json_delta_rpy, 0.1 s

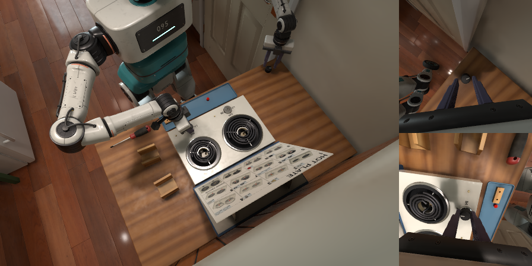R 368 -98 873, 7 24 -97, -97 25 -1, 32. L 368 450 826, 0 0 -100, 82 57 0, 42. Base. Camera 713 -324 1809, -29 24 -93, 67 75 -1

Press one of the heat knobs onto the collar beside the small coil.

{"right": {"position": {"x": 0.0, "y": -0.1, "z": 7.4}, "grip": 0.01}}
